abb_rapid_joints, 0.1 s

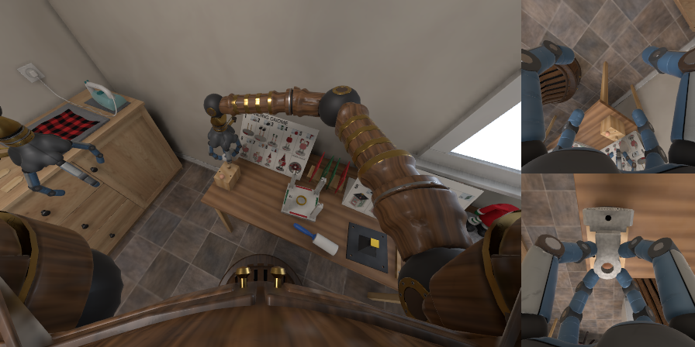R joints 3 84 -101 79 87 -78 -124, 652 171 189, -2 1 -100, -93 -36 1, 44, tips 0 -35 178, 32 1 179, 1 29 178, -31 -1 178. L joints 103 86 -85 114 88 -95 -105, 440 649 342, 0 0 -100, 45 89 0, 130, tips 0 75 179, 74 0 179, 0 -74 179, -75 0 179. Torso joints 402. Base. Head 0 57. Camera 107 5 869, 54 0 -84, 0 -100 0
T_ROB_R: MoveAbsJ [2.8,83.8,-100.6,79.4,86.6,-78.0,-123.5], vmax, fine, tool0;
T_ROB_R: g_MoveTo 44.1;
T_ROB_R: Set_thumb [0.0,-34.5,178.4];
T_ROB_R: Set_index [32.3,1.0,178.6];
T_ROB_R: Set_middle [0.5,29.2,178.2];
T_ROB_R: Set_ring [-31.5,-1.0,178.0];
T_ROB_L: MoveAbsJ [102.5,86.1,-85.4,114.1,88.1,-95.5,-105.4], vmax, fine, tool0;
T_ROB_L: g_MoveTo 129.6;
T_ROB_L: Set_thumb [0.0,74.9,179.0];
T_ROB_L: Set_index [74.4,0.0,179.0];
T_ROB_L: Set_middle [0.0,-74.4,179.0];
T_ROB_L: Set_ring [-74.5,0.0,178.9];
Set_torso [401.7];
Set_base [0.0,0.0,0.0];
Set_head [-0.1,56.9];

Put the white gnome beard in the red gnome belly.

T_ROB_R: MoveAbsJ [4.1,87.8,-97.6,82.0,90.3,-81.7,-122.5], vmax, fine, tool0;
T_ROB_R: g_MoveTo 29.2;
T_ROB_R: Set_thumb [0.0,-20.4,171.9];
T_ROB_R: Set_index [11.3,-3.0,168.6];
T_ROB_R: Set_middle [-1.4,10.2,169.2];
T_ROB_R: Set_ring [-12.5,1.9,169.0];
T_ROB_L: g_MoveTo 130.4;
T_ROB_L: Set_thumb [0.0,75.1,178.3];
T_ROB_L: Set_index [74.7,0.0,179.0];
T_ROB_L: Set_middle [0.0,-74.7,179.1];
T_ROB_L: Set_ring [-75.1,0.0,178.7];
Set_base [0.0,-0.1,0.0];
